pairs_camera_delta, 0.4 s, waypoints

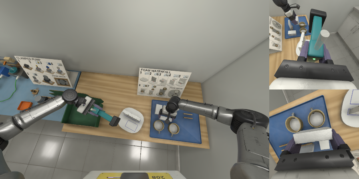R 238 211 786, -11 71 70, -97 -24 9, 86. L -214 132 607, 83 52 20, -47 84 -26, 32. Base. Head 0 69. Camera 982, 0 -36 -93

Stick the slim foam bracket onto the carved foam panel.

R: position x=-142 y=-52 z=-7 rotation rx=-0.2 ry=+2.2 rz=+5.7 grip=-3 | L: position x=+0 y=+0 z=-1 rotation rx=-0.2 ry=+0.4 rz=-0.2 grip=-32 | base forward=+0 left=+0 turn_left=+0.0
